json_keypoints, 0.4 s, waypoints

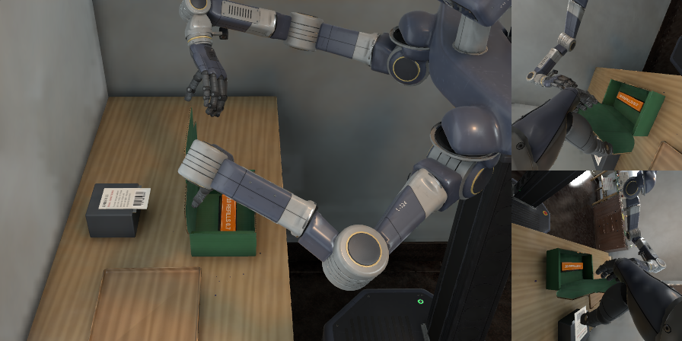R 595 -155 1027, 35 36 -86, -71 70 0, 84, tips 15 -3 124, 21 97 125, 4 97 125, -12 97 122, -28 97 106. L 567 139 1010, 33 -29 -90, 43 89 -13, 84, tips 15 3 124, 21 -96 126, 4 -96 125, -13 -97 122, -27 -95 106. Base. Camera 478 1131 1830, -1 -79 -62, -100 1 0
{"right": {"points": [553.2, -198.1, 1130.9, 632.2, -191.2, 1027.0, 558.0, -118.2, 1027.5], "thumb": [15.1, -2.5, 124.2], "index": [21.0, 96.5, 125.0], "middle": [4.1, 96.7, 125.3], "ring": [-12.4, 97.0, 121.6], "little": [-28.1, 97.3, 105.5]}, "left": {"points": [526.7, 173.9, 1117.4, 588.9, 185.3, 1003.0, 544.2, 92.5, 1016.5], "thumb": [14.8, 2.6, 124.1], "index": [20.7, -96.3, 125.8], "middle": [3.7, -96.4, 125.1], "ring": [-12.7, -96.9, 121.7], "little": [-27.2, -95.5, 106.5]}, "base": [0.0, 0.0, 0.000]}

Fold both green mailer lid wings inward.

{"right": {"points": [553.2, -198.1, 1130.7, 632.3, -191.5, 1026.7, 557.9, -118.1, 1027.3], "thumb": [15.2, -2.1, 124.3], "index": [21.0, 96.2, 125.5], "middle": [4.1, 96.9, 125.2], "ring": [-12.5, 97.5, 121.7], "little": [-28.2, 98.1, 105.5]}, "left": {"points": [555.4, 208.2, 1127.9, 634.7, 202.1, 1024.1, 561.0, 128.5, 1024.3], "thumb": [14.8, 3.4, 124.5], "index": [20.7, -96.5, 125.7], "middle": [3.7, -96.5, 125.1], "ring": [-12.6, -96.9, 121.3], "little": [-27.1, -95.6, 106.4]}, "base": [-0.2, -0.2, 0.000]}
